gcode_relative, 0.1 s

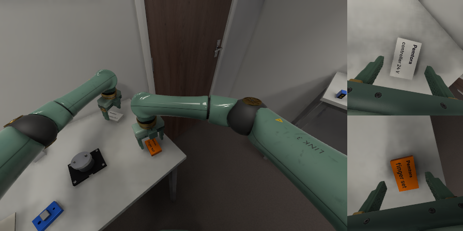R 449 95 50, 1 0 -100, 52 -86 0, 80. L 634 325 50, 9 22 -97, 94 -33 1, 85. Base. Head 0 45. Camera 142 0 511, 71 0 -70, 0 -100 0

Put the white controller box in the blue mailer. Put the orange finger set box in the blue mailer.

T1 G91 G1 X-0.2 Y-0.1 Z-7.9
T2 G91 G1 X0.3 Y1.8 Z-7.8
